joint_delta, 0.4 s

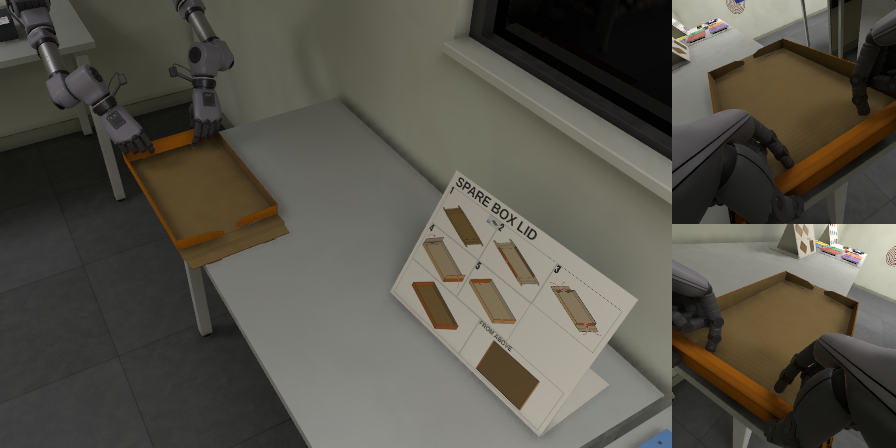R joints -54 0 119 -146 39 155, 136 -81 782, -13 30 -94, 98 18 -8, 17, tips 15 24 124, 22 68 126, 5 44 74, -11 40 66, -27 38 59. L joints -54 -7 117 -152 37 153, 136 61 768, -13 -28 -95, -99 12 10, 16, tips 15 -24 124, 22 -68 126, 5 -43 74, -11 -40 66, -27 -38 60. Torso joints 499. Camera 1669 -353 1786, -66 37 -66, 49 87 0

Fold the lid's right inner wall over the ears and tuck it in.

R512487484455504525500t500500500i500500500m500500500r500500500l500500500 L502499496494502502484t502482496i499517495m500500496r500500495l500500496
